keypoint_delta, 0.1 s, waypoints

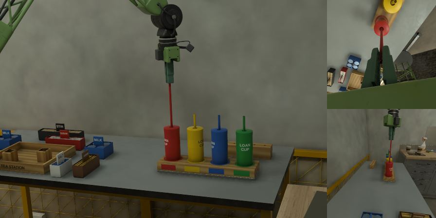R 5 352 1787, 0 100 0, 33 0 -94, 7. Base. Camera 675, -1 24 97, 100 5 0

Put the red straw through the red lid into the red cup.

R500542500499499504502499496 B500500500
